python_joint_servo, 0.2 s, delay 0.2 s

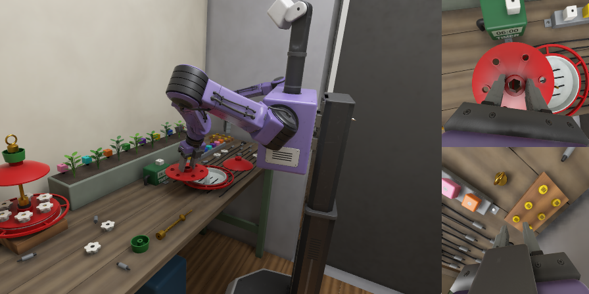R joints 137 78 21 76 -51 -84 -20, 448 -608 877, 0 0 -100, 58 -82 0, 31. L joints 124 36 48 130 -86 -55 -104, 420 84 910, 29 -17 -94, -53 -85 -1, 42. Torso joints 741. Base. Camera -5 1071 1381, 26 -91 -33, -95 -30 5
right.servo_j([2.396, 1.356, 0.363, 1.335, -0.891, -1.463, -0.356])
right.gripper.move(0.031)
left.servo_j([2.170, 0.627, 0.838, 2.270, -1.497, -0.960, -1.811])
left.gripper.move(0.042)
torso.move(0.741)
base.move(0.000, 0.000, 0.000)

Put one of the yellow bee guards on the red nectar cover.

right.servo_j([2.395, 1.355, 0.363, 1.333, -0.890, -1.462, -0.357])
left.servo_j([2.129, 0.311, 0.977, 2.249, -1.506, -0.989, -1.475])
left.gripper.move(0.032)
